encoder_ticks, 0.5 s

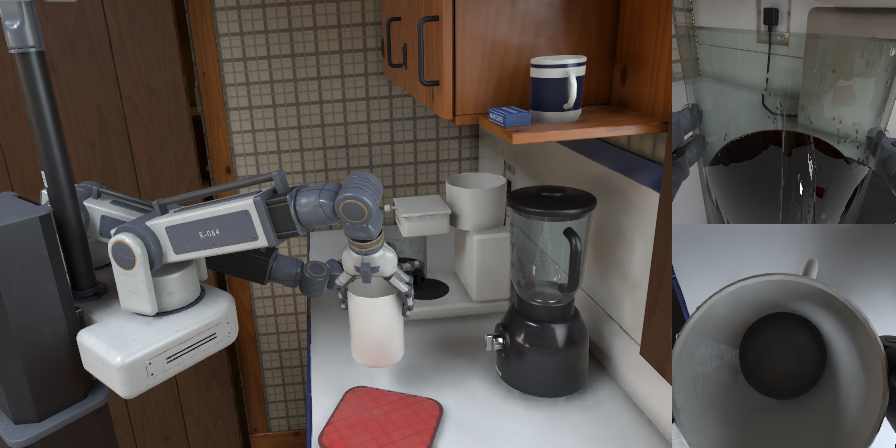R joints 73 105 28 21 -107 -7, 253 -548 192, 31 16 -94, 49 -87 2, 92, tips 0 -58 145, 12 50 147, -12 52 147. L joints -55 71 152 73 41 25, 594 -345 113, 96 -28 -5, -28 -96 0, 107, tips 0 64 146, 12 -60 147, -12 -60 147. Torso joints 710. Camera -459 -1142 686, 68 65 -34, 67 -74 -7
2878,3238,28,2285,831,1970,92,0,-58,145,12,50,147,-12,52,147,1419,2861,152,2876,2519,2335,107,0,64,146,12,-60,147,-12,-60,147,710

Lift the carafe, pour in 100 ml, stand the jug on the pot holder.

3000,3150,48,2293,887,1898,77,0,-25,144,12,24,145,-12,25,145,1388,2875,196,2903,2550,2309,92,0,34,147,12,-35,148,-12,-34,148,710
